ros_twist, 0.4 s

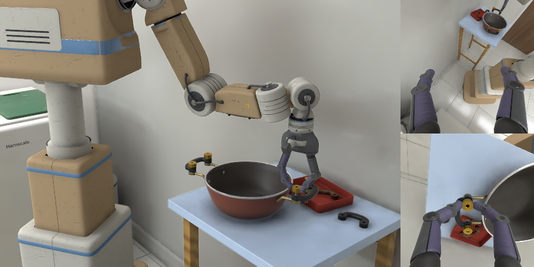R -14 -661 922, 0 0 -100, 31 95 0, 17, tips 0 -16 145, 0 17 146. L 360 96 1129, -9 -74 -66, -98 -5 19, 126, tips 0 75 146, 0 -74 147. Base. Camera -1151 -808 1459, 89 31 -33, 33 -94 -1

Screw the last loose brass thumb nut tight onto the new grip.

right_twist: {linear: {x: -0.001, y: 0.002, z: -0.014}, angular: {x: 0.00, y: 0.00, z: 0.00}}
right_gripper: {position: 0.002}
right_thumb: {thumb_x: 0.000, thumb_y: 0.000, thumb_z: 0.000}
right_index: {index_x: 0.000, index_y: 0.000, index_z: 0.000}
left_twist: {linear: {x: 0.000, y: 0.000, z: 0.000}, angular: {x: 0.00, y: 0.00, z: 0.00}}
left_gripper: {position: 0.126}
left_thumb: {thumb_x: 0.000, thumb_y: 0.000, thumb_z: 0.000}
left_index: {index_x: 0.000, index_y: 0.000, index_z: 0.000}
cmd_vel: {linear: {x: 0.000, y: 0.000}, angular: {z: 0.000}}
